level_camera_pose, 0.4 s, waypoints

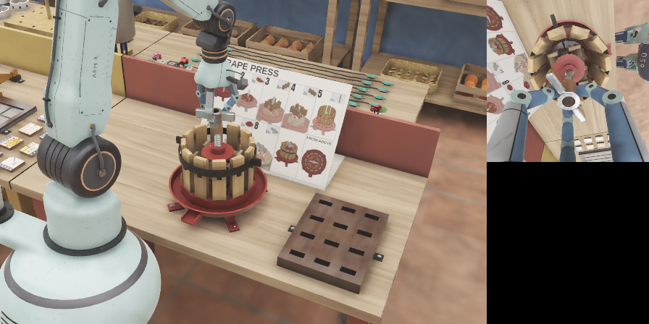R -58 682 1170, 0 100 1, -95 0 -31, 26, tips 0 -21 145, 20 11 146, -17 9 146. Base. Camera 946, 1 58 82, 100 -2 0
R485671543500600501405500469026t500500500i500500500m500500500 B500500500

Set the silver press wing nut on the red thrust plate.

R487674540500600500409500459012t500526485i465480474m533482474
